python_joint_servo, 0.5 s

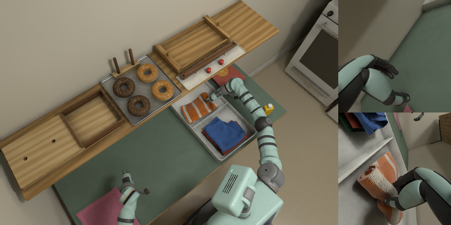R joints 65 60 -27 47 140 -93 -74, 665 -385 50, 40 13 -91, 7 98 18, 6, tips 14 30 104, 18 49 106, 4 48 105. L joints 54 91 -22 120 100 -76 54, 531 301 166, 9 -2 -100, -96 27 -9, 44, tips 13 -11 105, 18 -68 105, 3 -68 105. Torso joints 145. Base. Camera 187 306 1473, 36 -27 -89, -62 -79 -1
right.servo_j([1.140, 1.048, -0.463, 0.827, 2.448, -1.622, -1.293])
right.gripper.move(0.006)
right.move_thumb(0.014, 0.030, 0.104)
right.move_index(0.018, 0.049, 0.106)
right.move_middle(0.004, 0.048, 0.105)
left.servo_j([0.936, 1.593, -0.381, 2.090, 1.738, -1.323, 0.948])
left.gripper.move(0.044)
left.move_thumb(0.013, -0.011, 0.105)
left.move_index(0.018, -0.068, 0.105)
left.move_middle(0.003, -0.068, 0.105)
torso.move(0.145)
base.move(0.000, 0.000, 0.000)

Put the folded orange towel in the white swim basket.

right.servo_j([1.150, 1.009, -0.463, 0.743, 2.439, -1.646, -1.347])
right.gripper.move(0.000)
right.move_thumb(0.014, 0.040, 0.101)
right.move_index(0.017, 0.042, 0.103)
right.move_middle(0.004, 0.045, 0.104)
left.servo_j([0.937, 1.592, -0.381, 2.089, 1.739, -1.324, 0.948])
left.move_index(0.018, -0.067, 0.105)
